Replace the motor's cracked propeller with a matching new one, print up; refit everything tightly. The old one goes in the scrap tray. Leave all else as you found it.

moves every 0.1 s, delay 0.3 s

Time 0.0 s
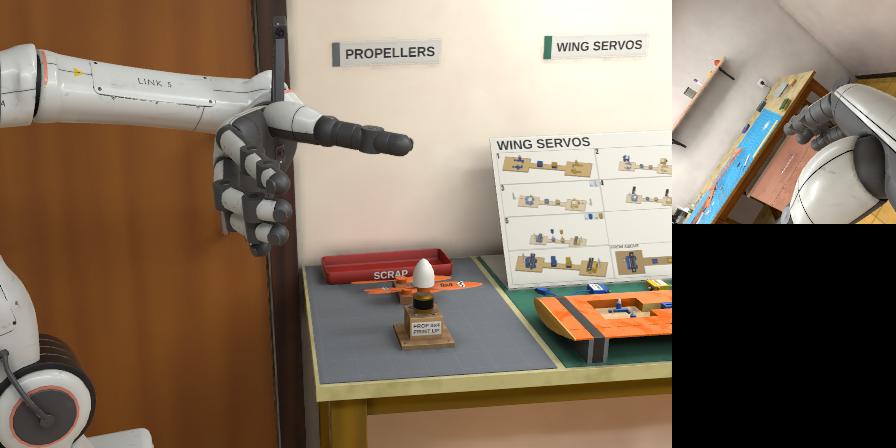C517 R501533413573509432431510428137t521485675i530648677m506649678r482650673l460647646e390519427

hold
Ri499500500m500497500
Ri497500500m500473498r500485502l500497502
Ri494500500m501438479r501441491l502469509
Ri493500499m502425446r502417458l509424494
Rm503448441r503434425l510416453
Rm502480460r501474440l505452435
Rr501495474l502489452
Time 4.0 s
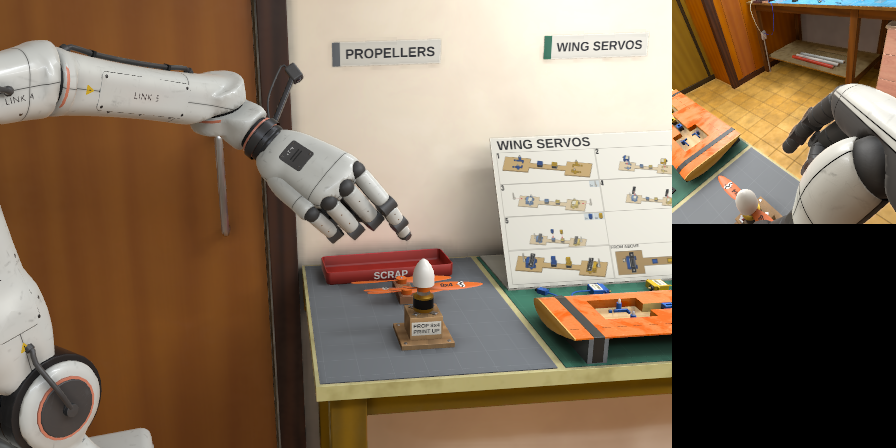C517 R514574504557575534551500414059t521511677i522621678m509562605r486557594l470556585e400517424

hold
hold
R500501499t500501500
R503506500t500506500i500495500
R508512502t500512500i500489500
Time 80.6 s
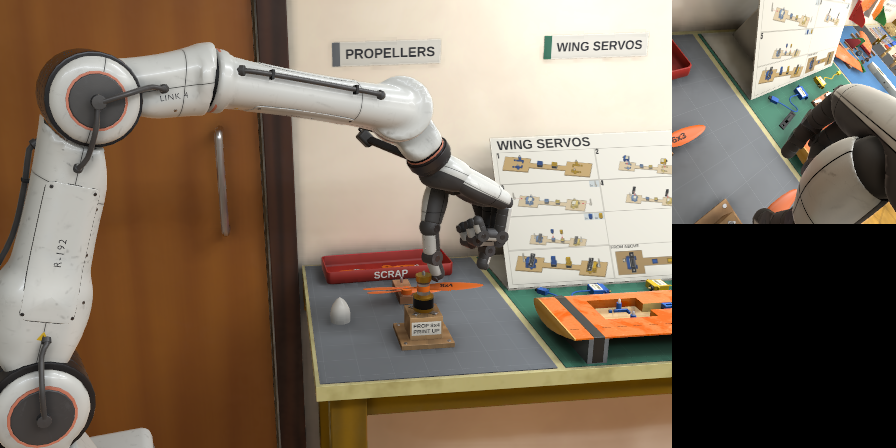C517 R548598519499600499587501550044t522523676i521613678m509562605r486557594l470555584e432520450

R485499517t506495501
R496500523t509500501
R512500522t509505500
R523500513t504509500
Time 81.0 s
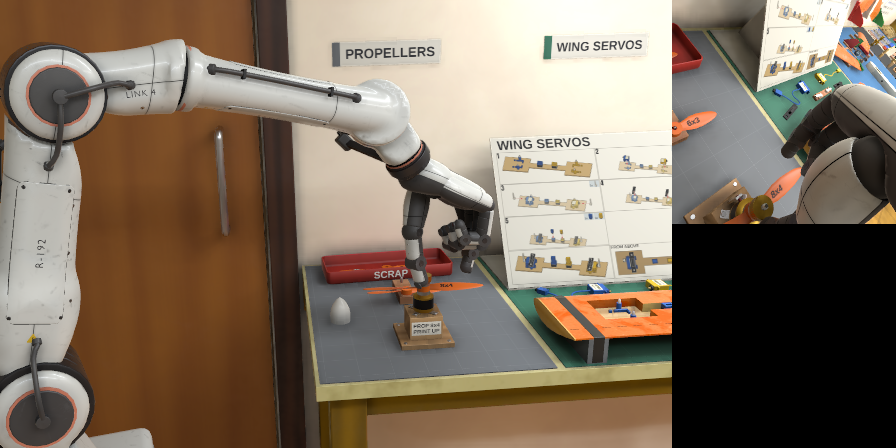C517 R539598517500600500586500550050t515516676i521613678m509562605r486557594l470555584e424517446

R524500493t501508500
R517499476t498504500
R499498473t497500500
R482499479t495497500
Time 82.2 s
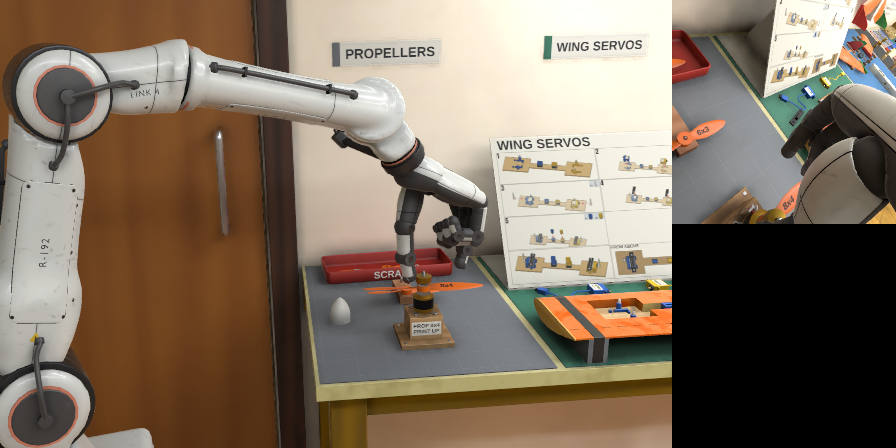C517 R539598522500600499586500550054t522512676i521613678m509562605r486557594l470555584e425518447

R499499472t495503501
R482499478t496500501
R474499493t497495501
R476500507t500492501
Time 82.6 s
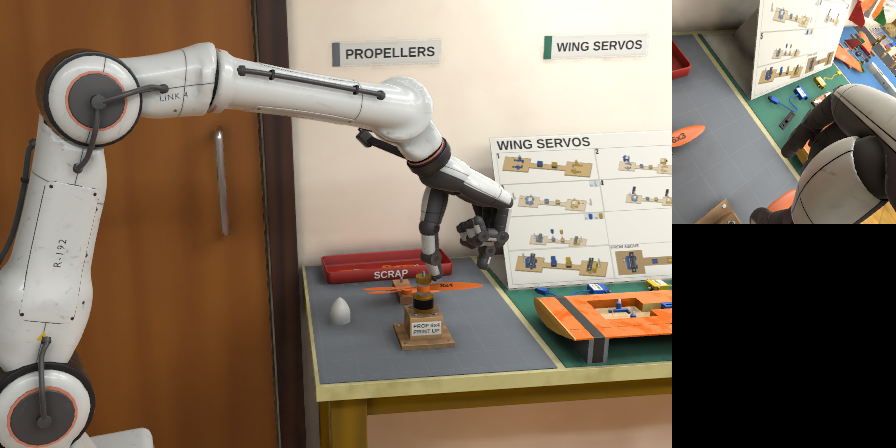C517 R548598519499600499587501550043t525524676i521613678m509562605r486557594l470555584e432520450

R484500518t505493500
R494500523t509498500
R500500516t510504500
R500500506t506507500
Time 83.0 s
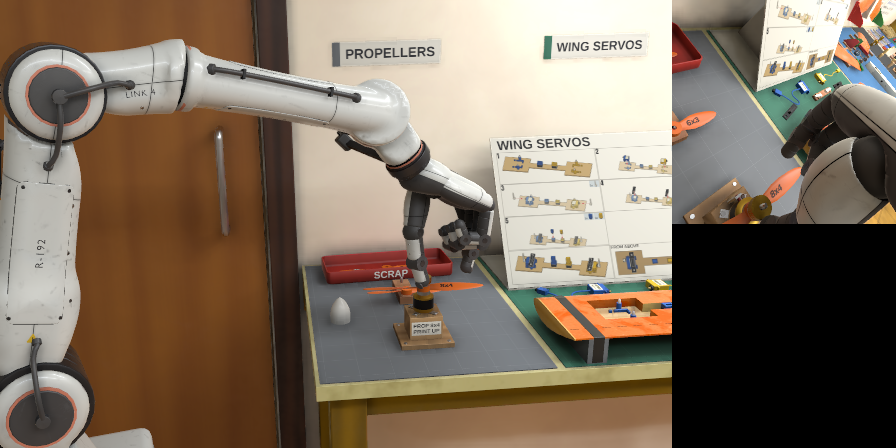C517 R539598517500600500586500550049t514517677i521613678m509562605r486557594l470555584e424517446

Rt502506500
Rt498503500
Rt497501500
hold
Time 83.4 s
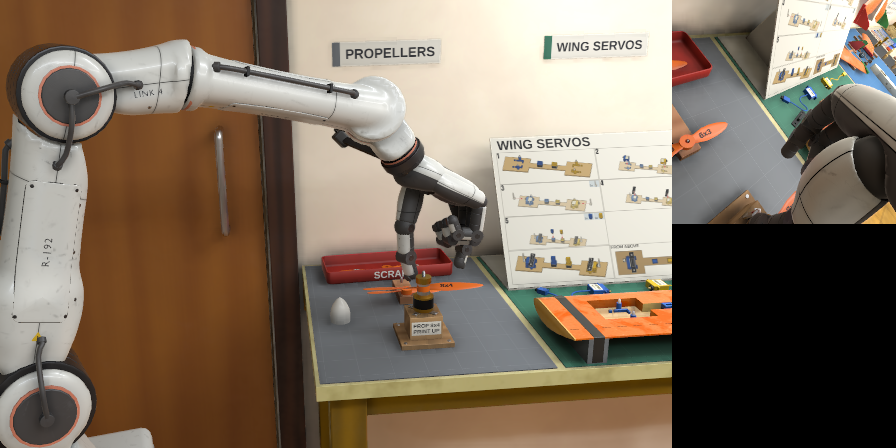C517 R538598522500600499587501550049t524518677i521613678m509562605r486557594l470555584e425518448

R506499502t498499500
R518499507
R524500500t497501500
R522500483
R509499472
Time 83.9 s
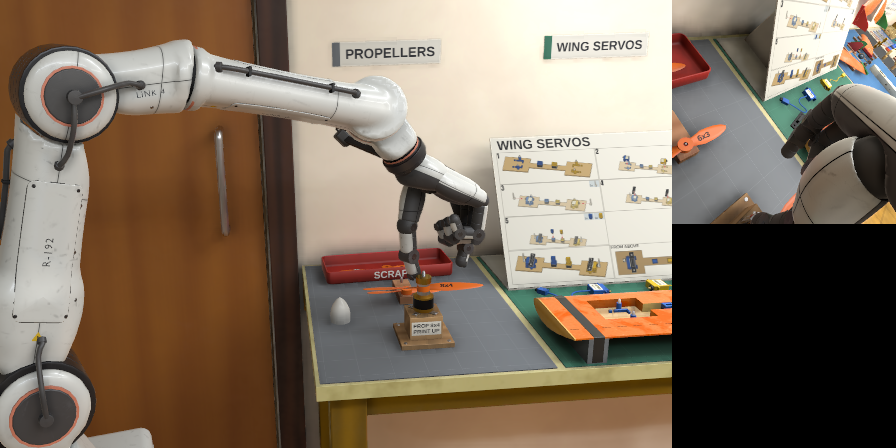C517 R540598523500600500587500550049t523517677i521613678m509562605r486557594l470555584e426518448

R492499472t488501499
R476500484
R472499499t499495500
R479500506t502494500
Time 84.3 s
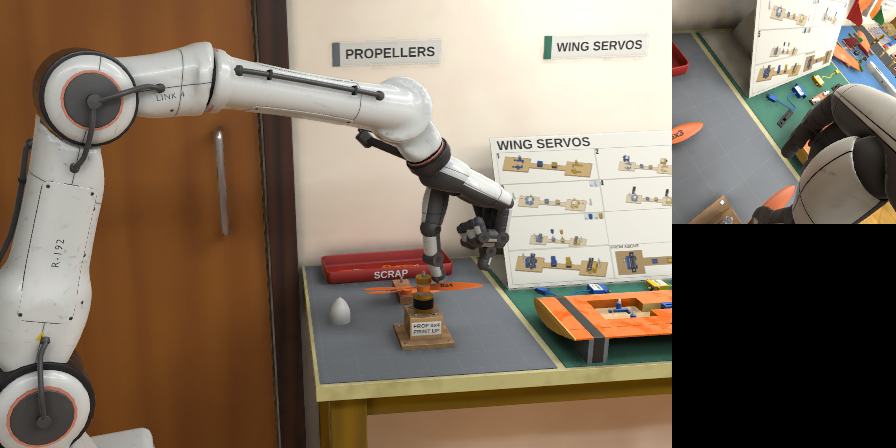C517 R547598519499600500587501550042t524524677i521613678m509562605r486557594l470555584e431519450

Rt506495501
R496500501t506498501
Rt504500501
Rt503501500
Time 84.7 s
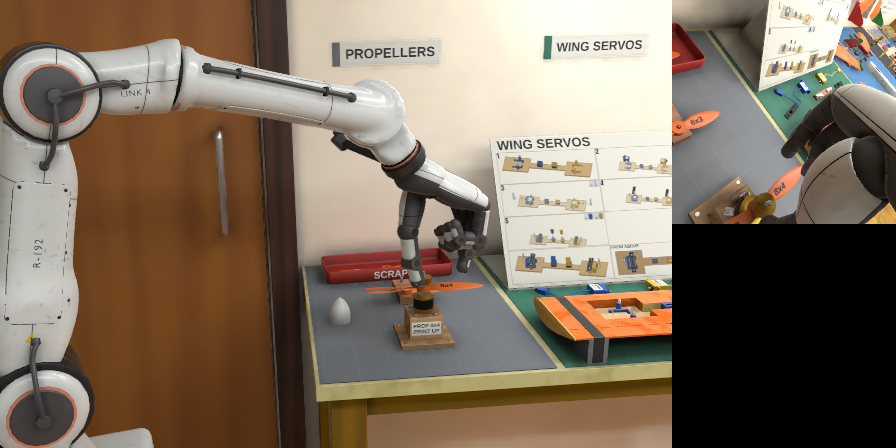C517 R538598516500600500586500550047t515520676i521613678m509562605r486557594l470555584e423517446

Rt501502500
hold
R497499498
R494499496500498500500i500497495
R494499496500492500500t499500500i501491485
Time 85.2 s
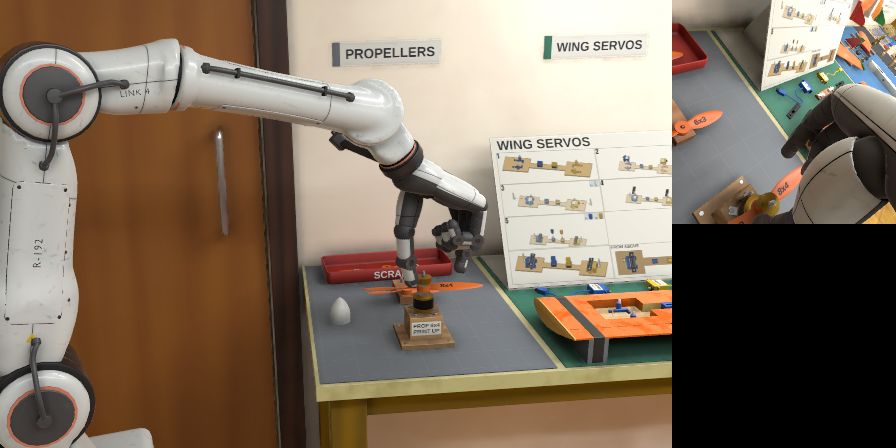C517 R537598517500600500587500550048t521518677i521613678m509562605r486557594l470555584e422517446

R496499497500485500500t500499500i502489480
R497500497500482500500i502490486
R497500497500481500500i502490494
R497500497501481501500t500506499i500501501
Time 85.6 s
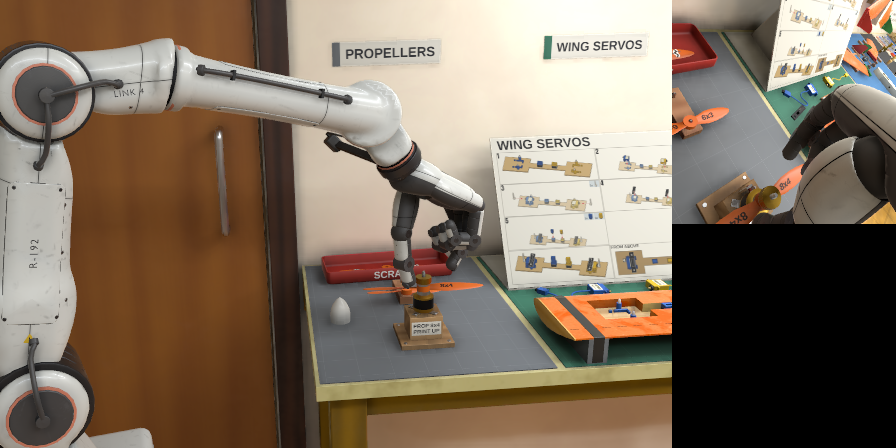C517 R536598515500600499582500557043t521519677i522605666m509562605r486557594l470555584e421517445

R497501497501481501500t501519492i501495497m500500497r500501497l500501498
R496503497500481500500t500505492i500496499m500500501r499500500l500500501
R496505497500481500500t500502487m500500501r500500501l500500501
R496506497500481501500t501505484
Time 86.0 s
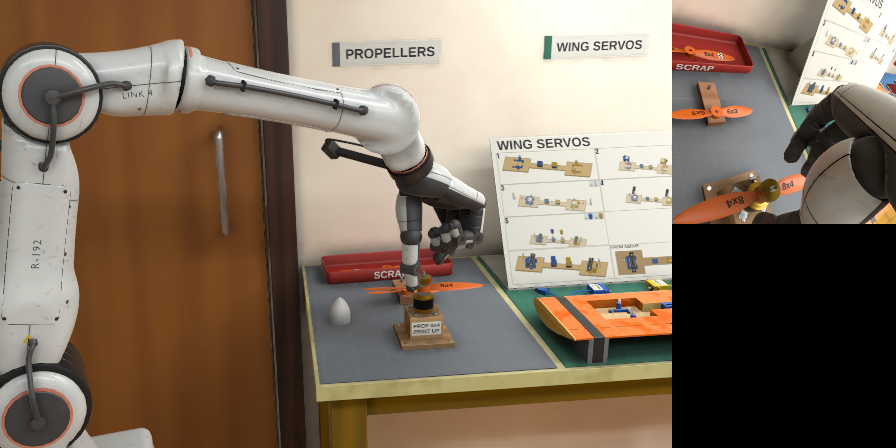C517 R534598515500600500562500578036t522522676i524597658m509562605r486557594l470555584e424517445

R498507497500482501500t502509487i500496500
R498507498500482501500t502509493
R498508498500481501500t501506499
R499505498500481501500t500505500i500498500
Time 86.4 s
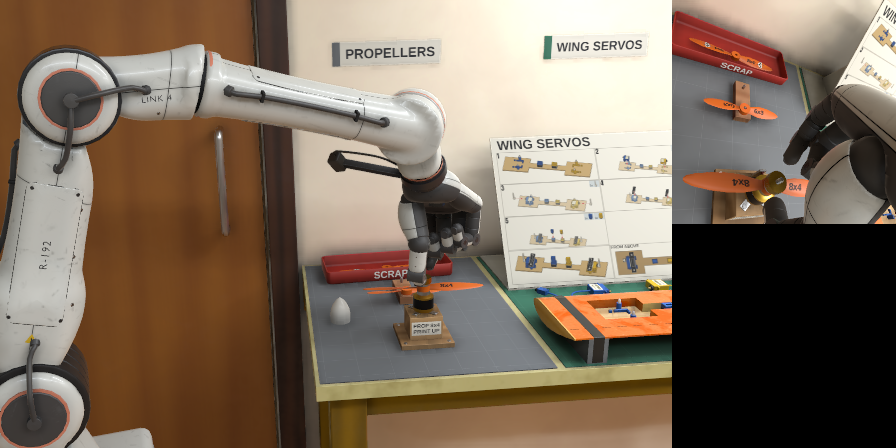C517 R533600514501600499537500593022t523534658i524592656m509562605r486557594l470555585e429518446

R499503499500483501500
R499501499500490501500t500503500
Rt500500499i500498499
Rt501505498i501493497m500500497r500500497l501501497
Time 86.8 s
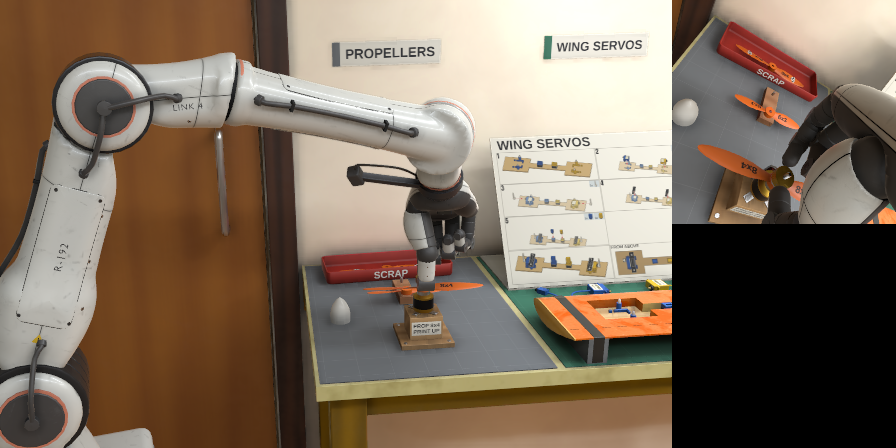C517 R533603513501600500509500600012t524542655i525589657m509562605r486557594l470555585e437521447

R499499499500500500500t501509496i502489495m500499495r500500496l501501496
Rt502515494i503485493r500500496
Rt502517493i503483492m500500495r500500496l501501496
Rt502518493i503483492m500500495r500500496
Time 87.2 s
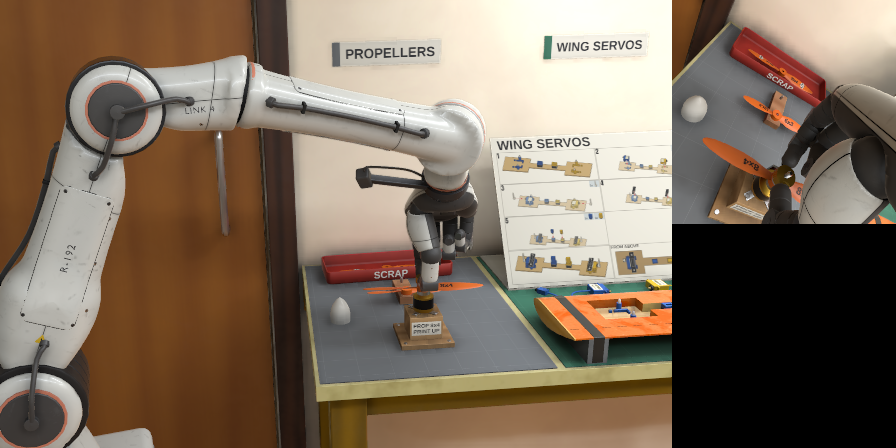C517 R532604513500600500503500600008t524544654i525586655m509562603r486557592l470556583e440522448

Rt502518493m500500496r500501496l500501497
Ri504482492m500500496r500501496l500501497
Rm500500496r499501496l500501497
R500499499500501500500t501516493i502484492m500500496r499501496l500501497
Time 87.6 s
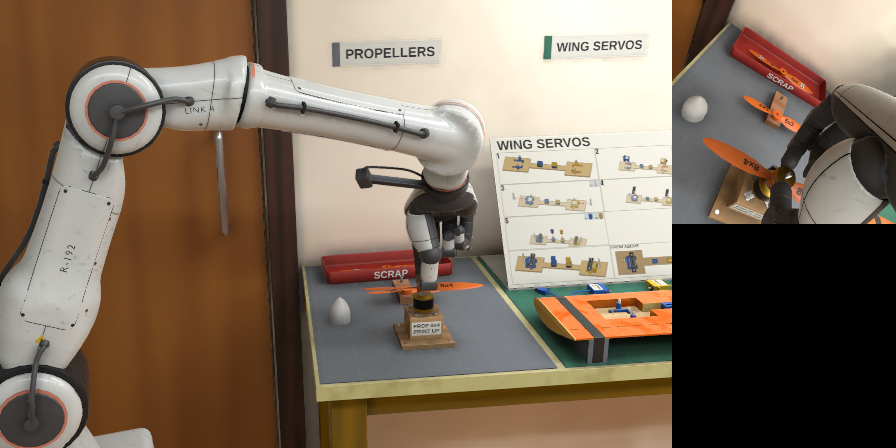C517 R532603513500600500503500600006t525546653i525585655m509561597r486557587l470557578e440522448

R499500499500507500500t501514494i500486493m500501496r500501496l500501497
R499499499500514500500t501516493i500485492r500501497l500501497
R500499498501517500500t502518492i502483491m500502498r500502498
R500499498501518499500m500502499
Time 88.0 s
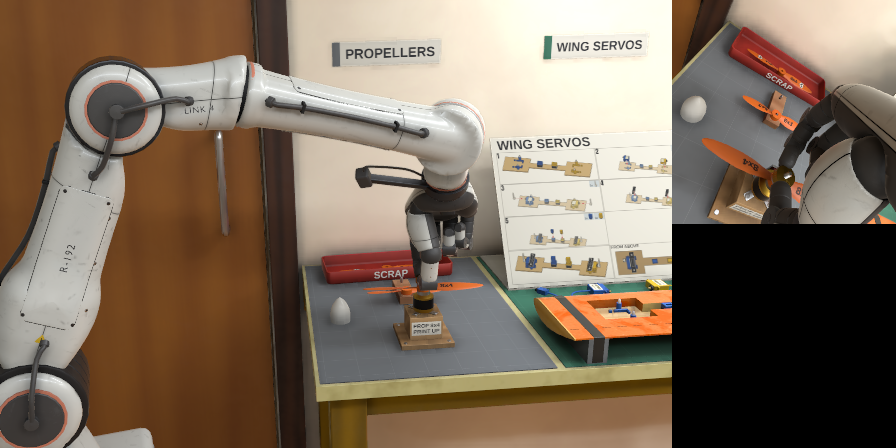C517 R533603513500600500504500600005t525546654i528584656m509561592r486558582l469559575e440522448

R500499498500518499500t504518492r499502499
R500499498500517499500
R500499498500518499500
R500498498500518499500
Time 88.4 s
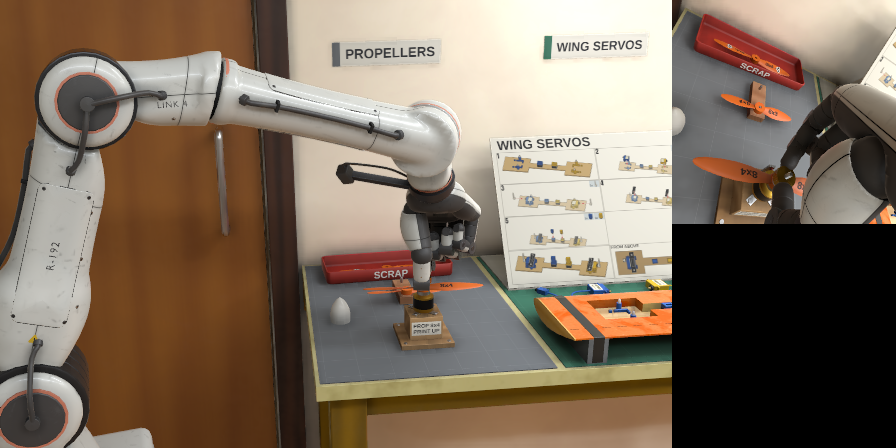C517 R532603513500600500531500595007t522546654i525584656m509564589r486560579l469560572e433519446

R500498498500513499500
R500499499500494500500
Rt509518492
hold
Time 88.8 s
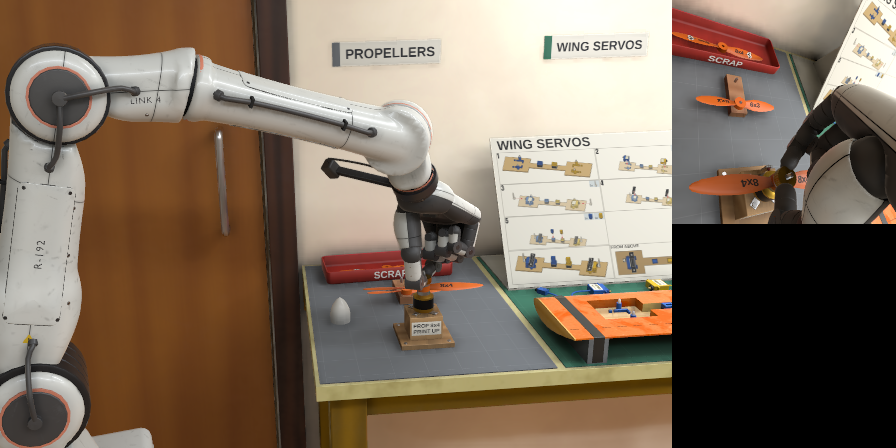C517 R532604513500600500554500584006t519546653i525584656m509564589r485561579l469560572e426518445

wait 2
Rt505509496i502491496
R500498499t500501500i500499500
Rt500499500i500501500
R500497498t500499500i499502500
Rt501498499i500502499
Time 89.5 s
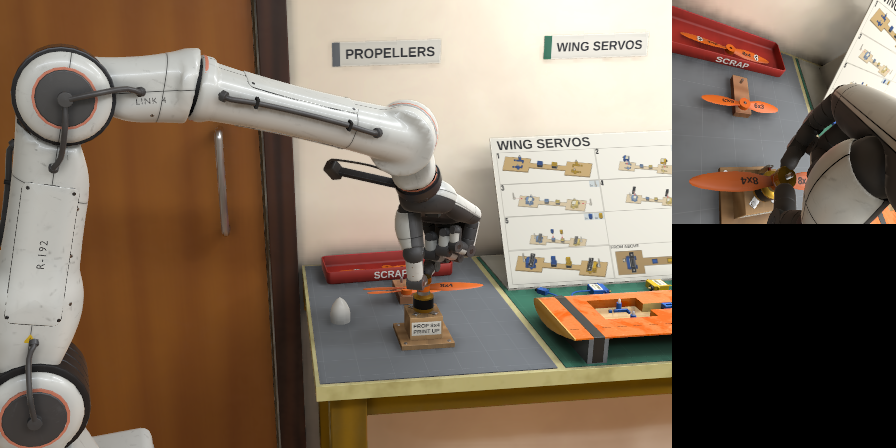C517 R532604513500600500547501588007t520546653i526584656m509564589r485561579l469560572e427518445

Rt501498499i500502499
R499498499t500497500i500503499
Rt500499500
Rt501500501i499503501m500499504r500499502l500499502
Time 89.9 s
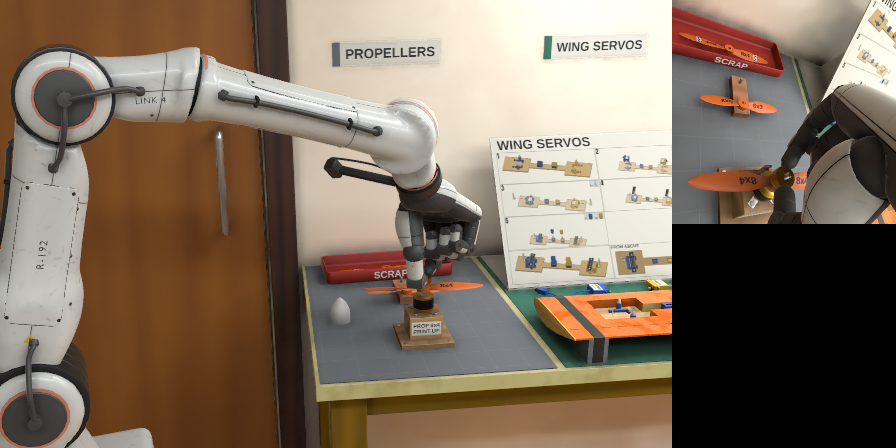C517 R532603513500600500547500588010t519544654i525586656m509564589r485561579l469560572e427518445

Rt503500501m500498509r501497508l500497507
Rt503500501m500497511r501498506l500498505
Rt503500500i500501500m500499510r501496506l501498507
R499499500t502500500m500500507r499499507l501499506
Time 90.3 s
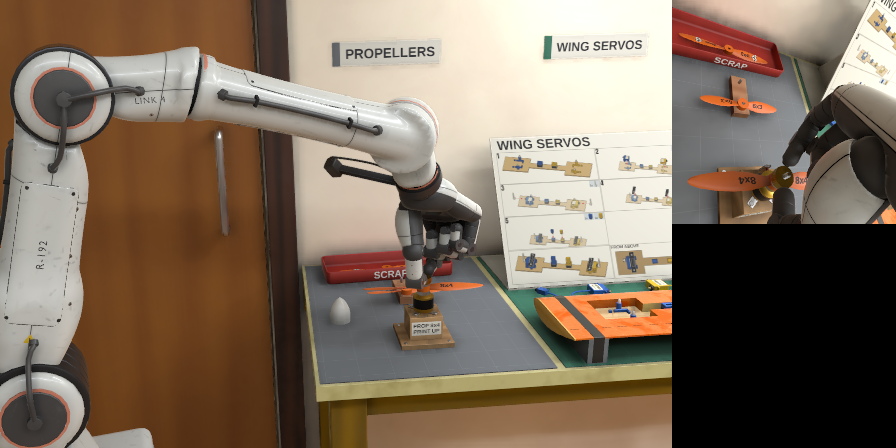C517 R532603513500600500547500588014t520542653i525590655m509564590r486561579l469559572e427518445

Rm500500503r499500506l501499505
R499499500m500501502r499501505
Rl501500502
Rr500500501
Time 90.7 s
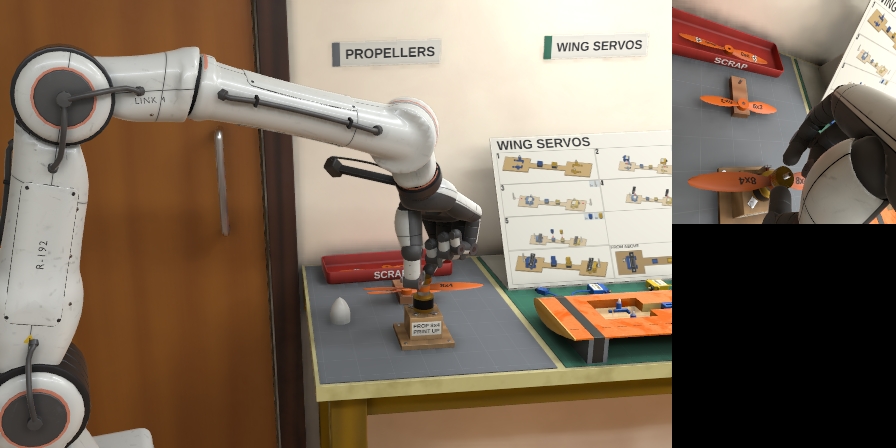C517 R532603513500600500547500588014t524542654i524591656m509561602r487556588l469556580e427518445

hold
R498491500t499494500i499506500
R495475501t499492500i499508500
R494471501500504500500
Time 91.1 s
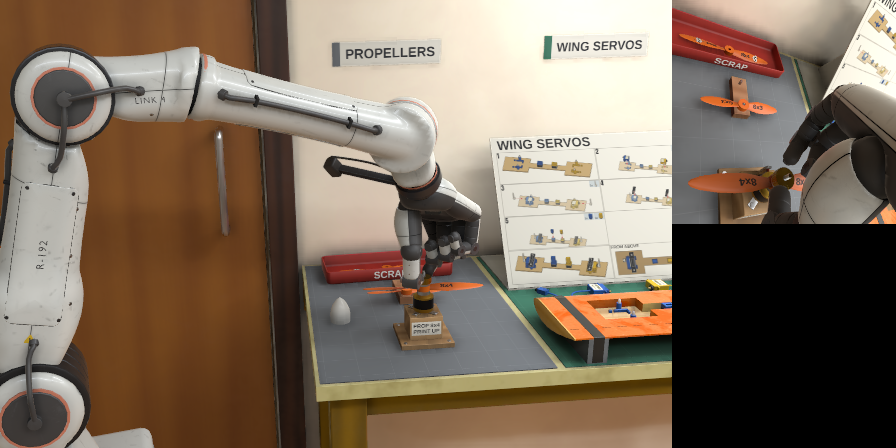C517 R532603513500600500547500588014t524541654i525592656m509562605r486557594l470556585e427518445

R494483501500512500500
R493496503500517500500
R491499504500519499500
R489499504500519499500
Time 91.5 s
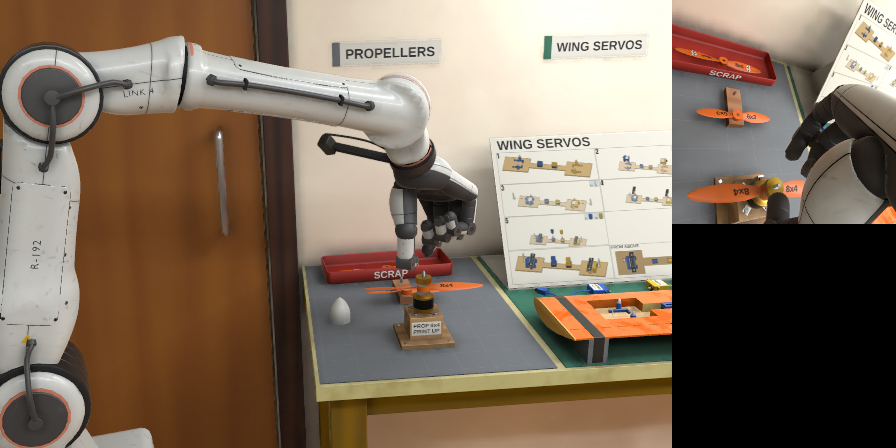C517 R531594514500600500551500586026t523534654i524600656m509562605r486557594l470556585e424517444

R489498504500519500500
R489499505500519500500
R489499505500519499500
R489499505500518499500
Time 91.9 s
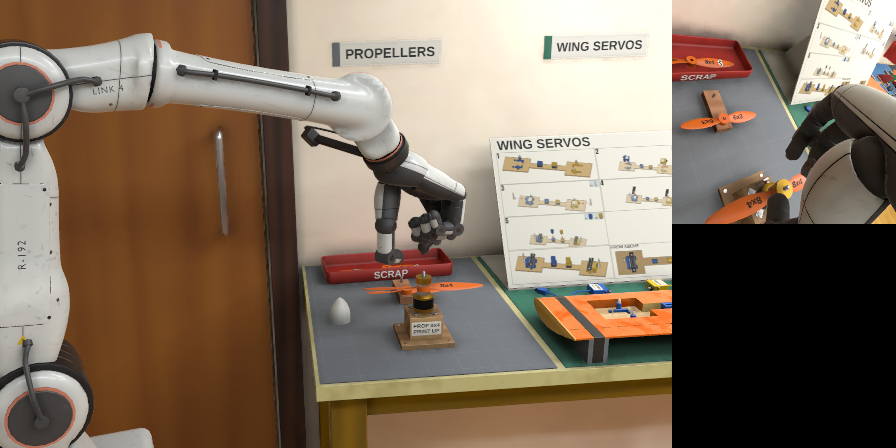C517 R527594516499600500574500568026t523534654i524600656m509562605r486557594l470556585e416516442

R489499505500519500500
R489500505500519500500
R490499504500519500500
R489499504500519500500
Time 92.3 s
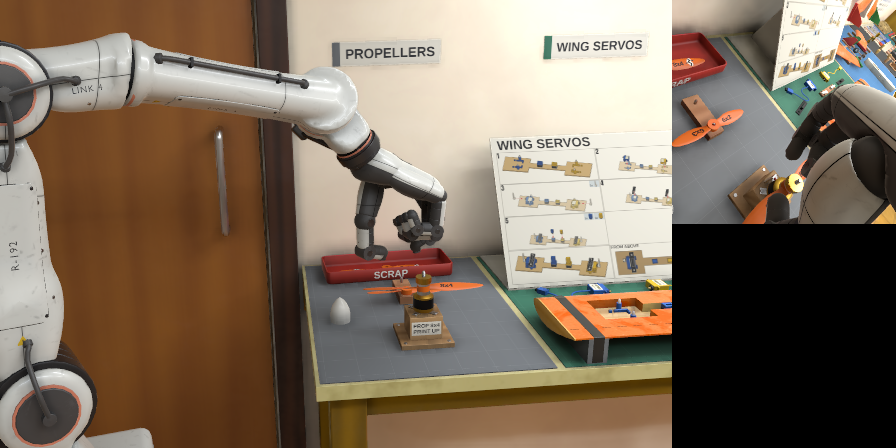C517 R522594518500600501590500544026t523534654i524600656m509562605r486557594l470556585e411516440

R490499505499518500500
R489500505499519501500
R489500505500519501500
R490500504500519500500
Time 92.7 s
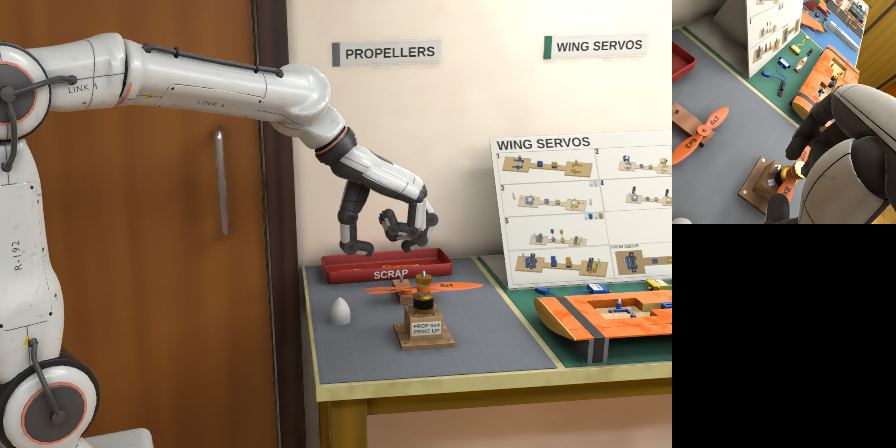C517 R518594520500600501598499519026t523534654i524600656m509562605r486557594l470556585e410516439

R489501504499519501500
R489501505499519501500
R489501505500519501500
R489500504500518501500
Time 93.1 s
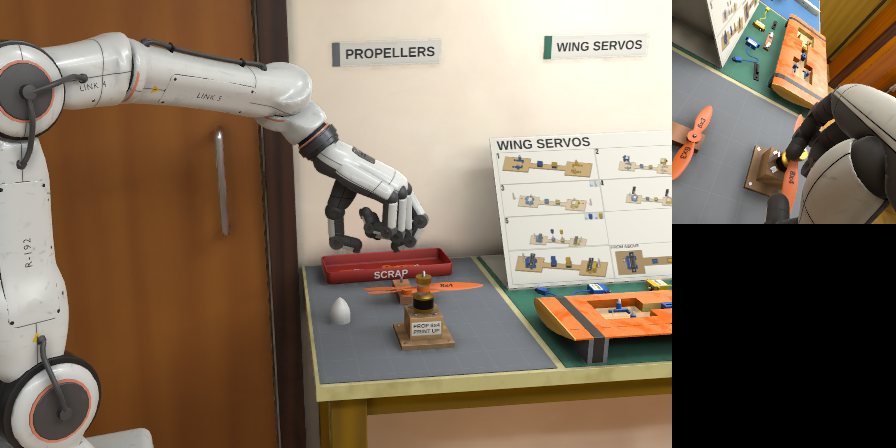C517 R514594522501600501600499490026t523534654i524600656m509562605r486557594l470556585e412516442

R489500504500519501500
R490501505500519502500
R489501505499519502500
R489501504499519502500
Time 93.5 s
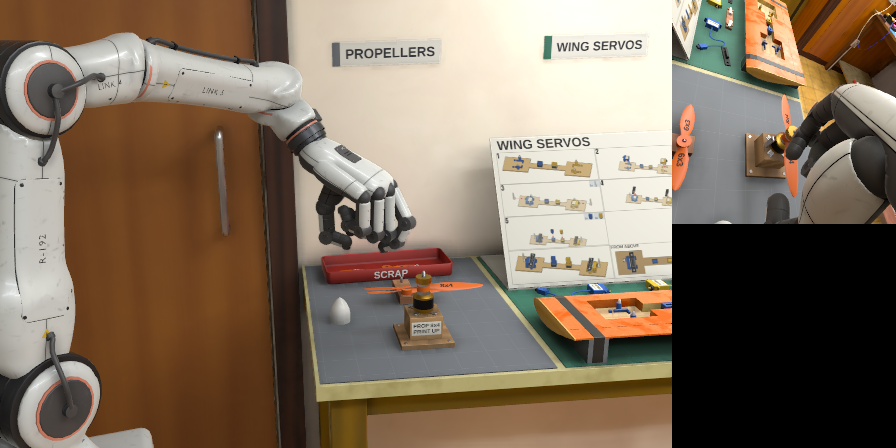C517 R509593524502600501591499459026t523534654i524600656m509562605r486557594l470556585e416517448

R489501504500519501500
R490502503500519501500
R490502503500519502500
R492503503500519502500
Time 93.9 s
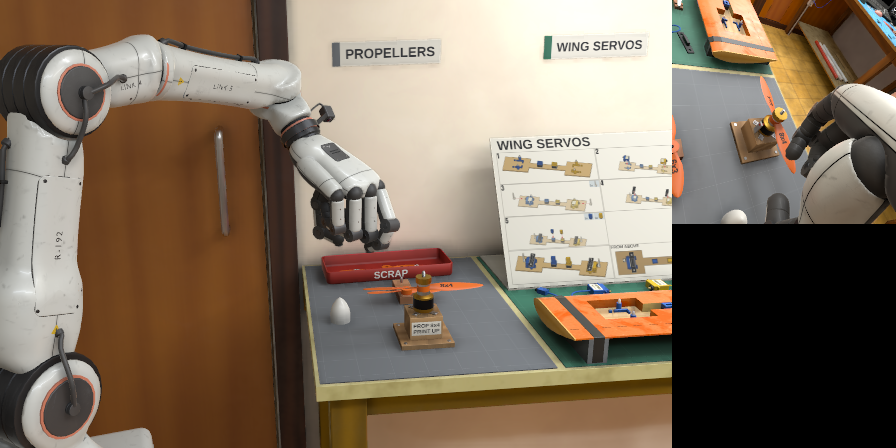C517 R505593526501600500578499437026t523534654i524600656m509562605r486557594l470556585e420518456

R493503502500519501500
R493513502500515501500
R492531503500508502500
R493542502500503502500
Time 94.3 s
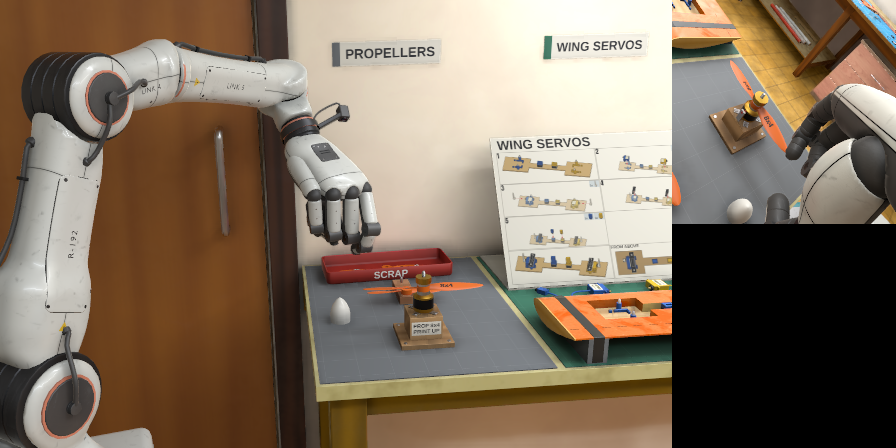C517 R501594528502600500553499415026t523534654i524600656m509562605r486557594l470556585e425521464

R496542501500501501500
R498530499
R499514499
hold
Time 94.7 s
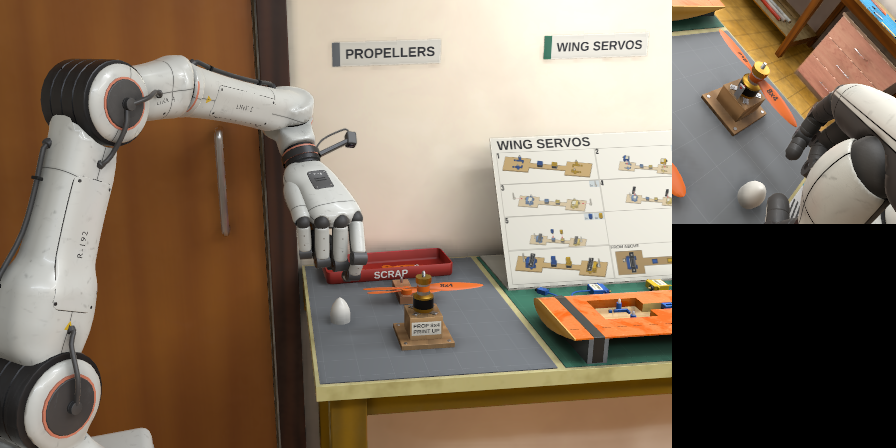C517 R498608529500600500543499410026t523534654i524600656m509562605r486557594l470556585e428523469

hold
hold
hold
hold
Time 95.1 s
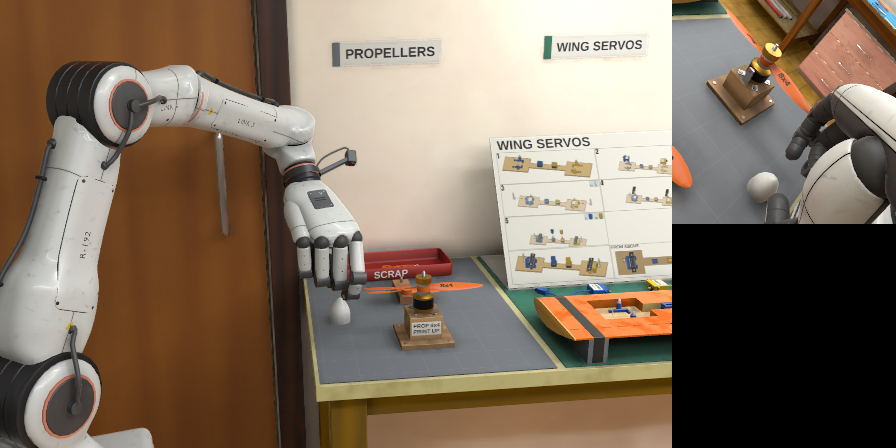C517 R498614529500600500543500410026t523534654i524600656m509562605r486557594l470556585e428524471

R500499498
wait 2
R500499499
hold
R500500499t500501500i500498500
R500503499
R500508499i500499500
R500512499
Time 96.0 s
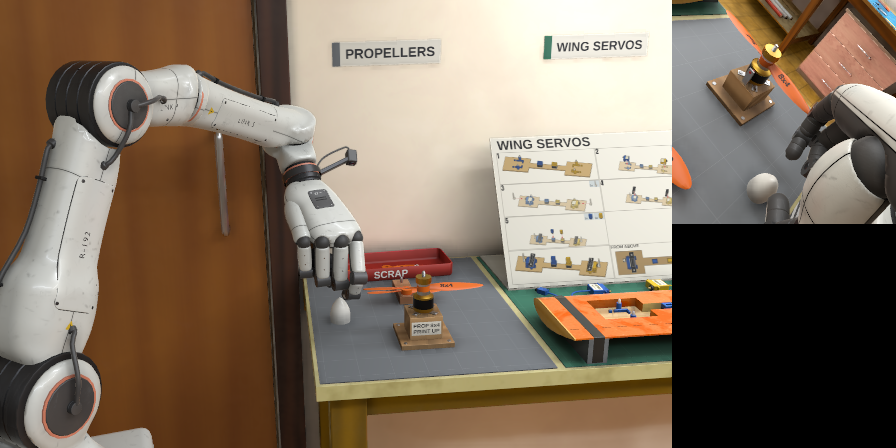C517 R498614529500600500543500410026t523534654i524600656m509562605r486557594l470556585e428524471

R500514499
R499515499
R499514500
R500511500
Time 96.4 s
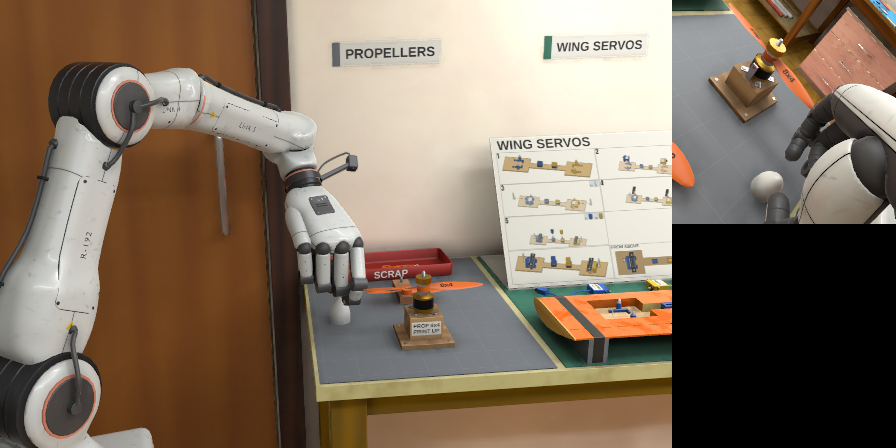C517 R498617529500600500543500410025t523534654i524598656m509562605r486557594l470556585e429525471

R500509499
R499505498
R499501499
hold
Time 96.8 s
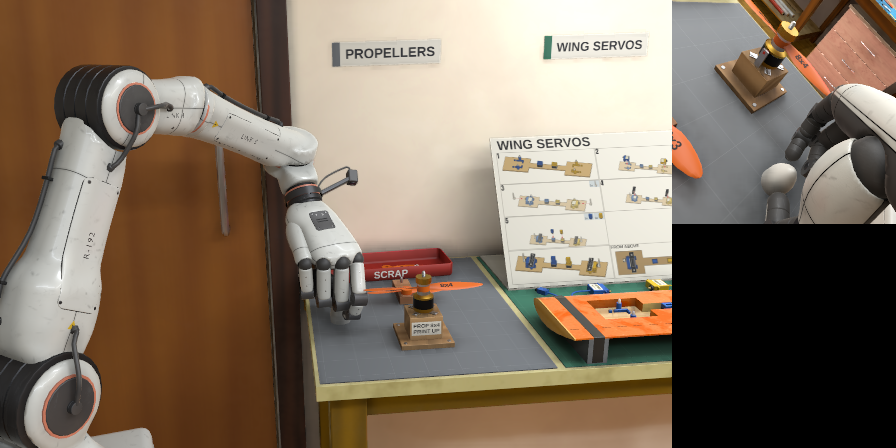C517 R498624530500600500543500410025t523534654i524598656m509562605r486557594l470556585e430526473

Rt501503500i500497500
R500499499t501506500i501495500
hold
Ri500495500
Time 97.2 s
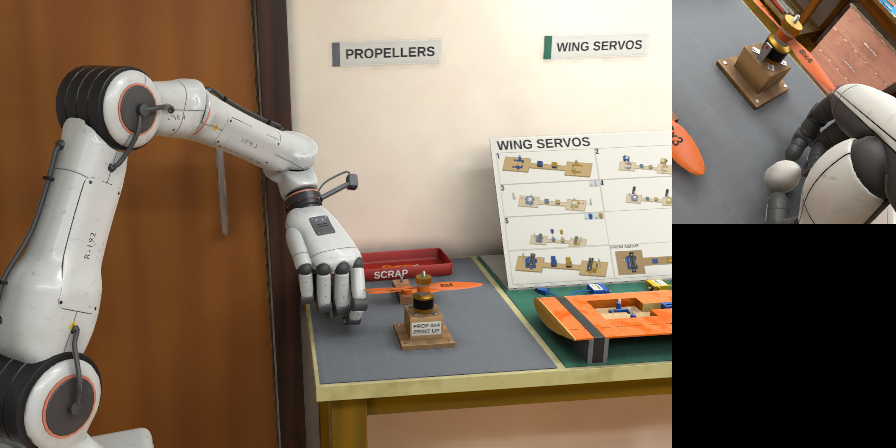C517 R498625530500600500543500410024t523535654i524598656m509562605r486557594l470556585e430526473

Ri500495500
Rt500501500i500495500
Rt500502499i501497498l500500499
Rt501512495i502489494m500500496r500501496l500500497
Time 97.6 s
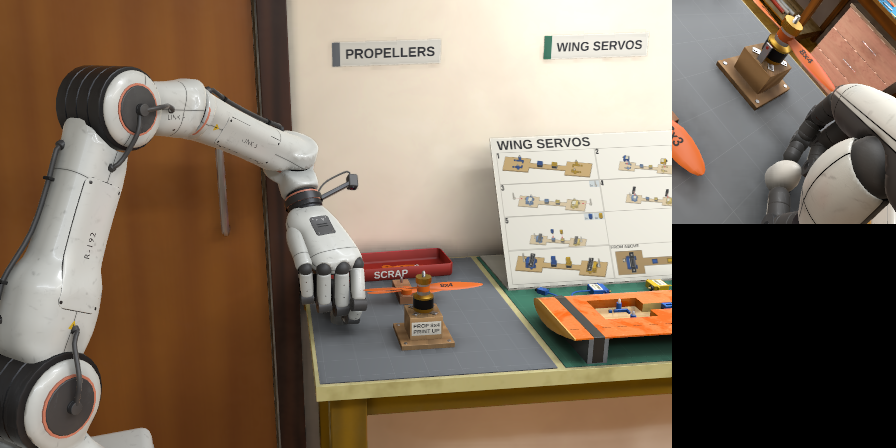C517 R498625530500600500543500410016t524540654i524593656m509562605r486557594l470556585e430526473

Rt502520491i504481490r500500496l501500496
Rt503522491i504480490m500500495r500500496l501501496
Rt503524490i504478490m500500495r500500496l501501496
Rr500501496l501501497
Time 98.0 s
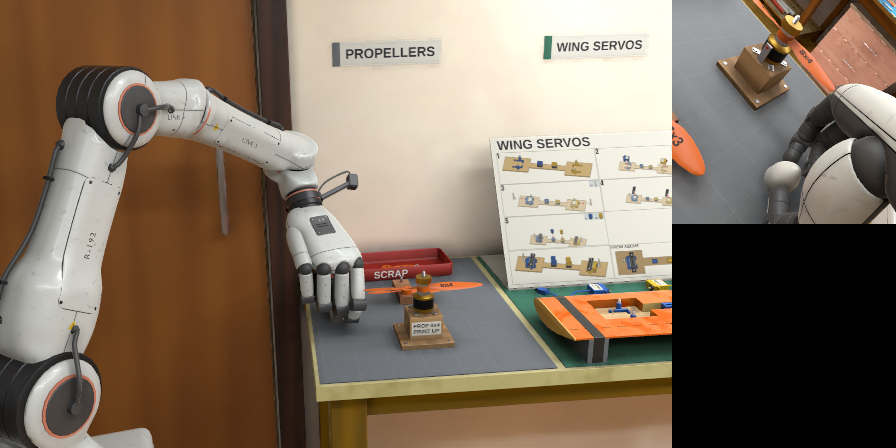C517 R498625530500600500543500410013t524541654i525589655m509562603r486557591l469556583e430526473

Rm500500496r500501496l501501497
Rm500500496r500501496l500501497
hold
R500497499m500500496r500501496l500501497
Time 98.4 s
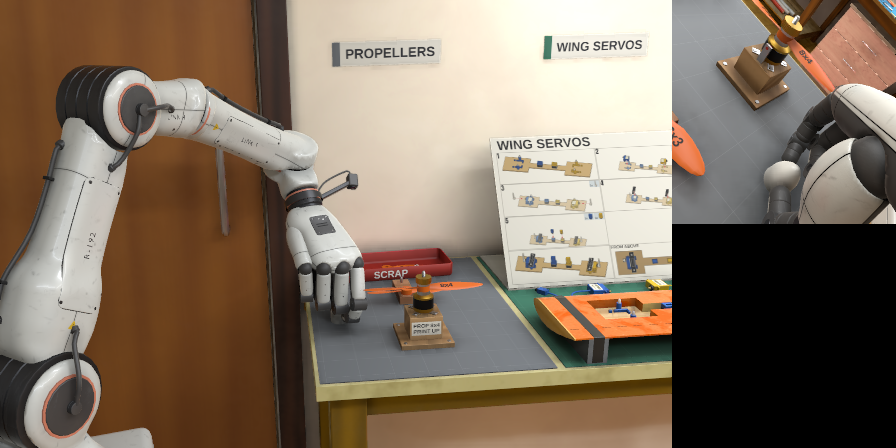C517 R498625530500600500543500410013t524542654i526589656m509562597r486557587l470557578e430526473

R500485499
R500469499m500501497r499501497l500501498
R499457498
R500450498t504524489m500502498r499502499
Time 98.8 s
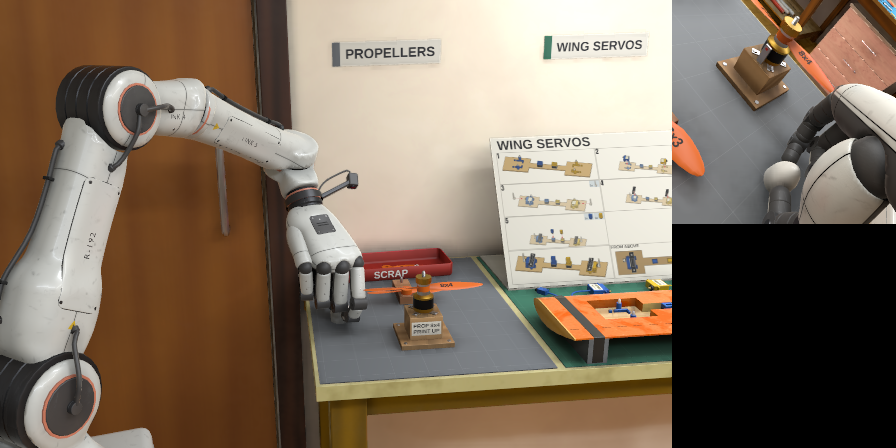C517 R498624530500600500543500410013t524542654i526589656m509562592r486559582l469559574e430526473

R502449497
R508452495
R522468487
R537483479
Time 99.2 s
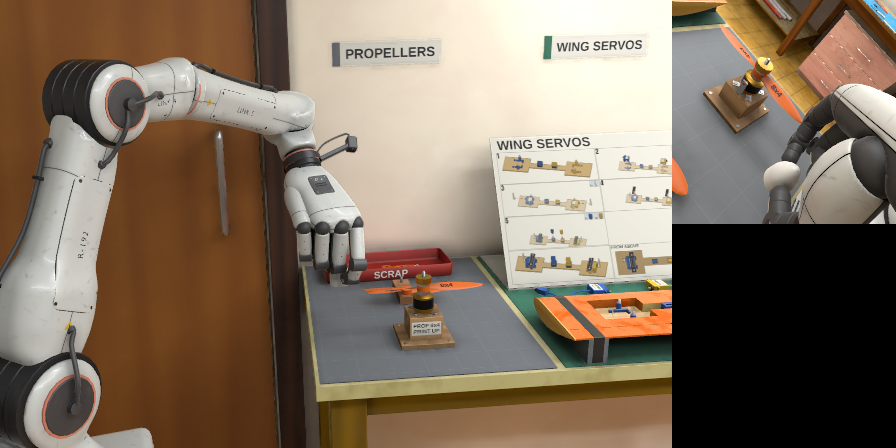C517 R498605529500600500543500410014t524542654i526589656m509564589r485560580l469559573e428523469

R544494474
R545498473
R545500474
R542501475
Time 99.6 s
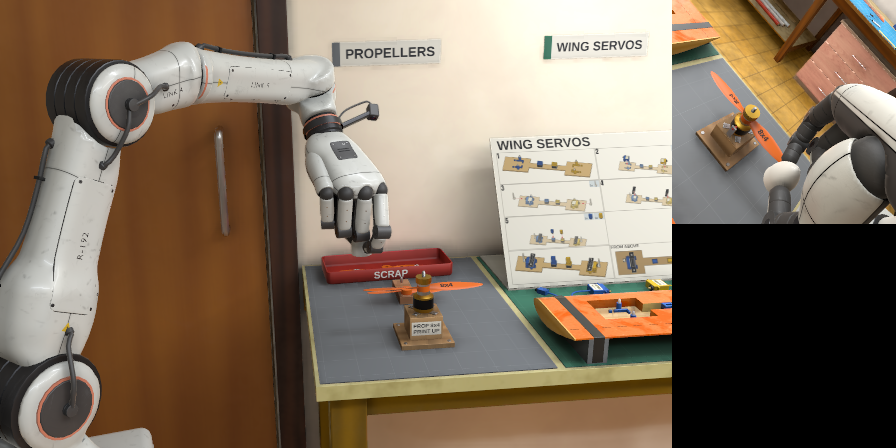C517 R507593525500600500543500410014t524542654i526589656m509564589r485560580l469559573e430523467

R530503482
R516505490
R505505496
hold
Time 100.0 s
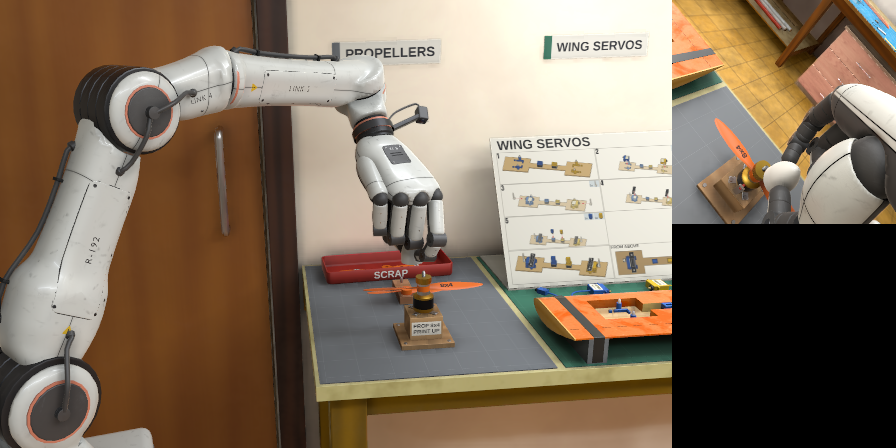C517 R529593513499600500543501410014t524542654i526589656m509564589r485560580l469560573e437525467

hold
R499498499500500499500
R499500499
R499506499
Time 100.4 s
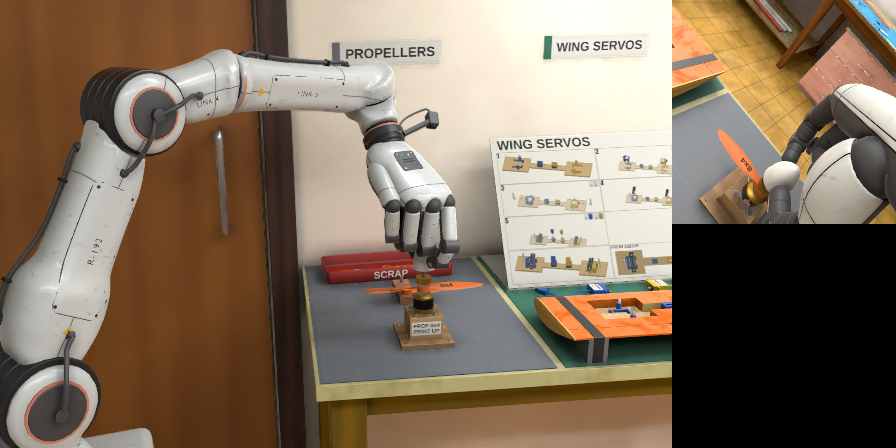C517 R531595512499600500543500410014t524542654i526589656m509564589r485560580l469559573e439526467

R499511499
R499513499
R499510498
R499505498
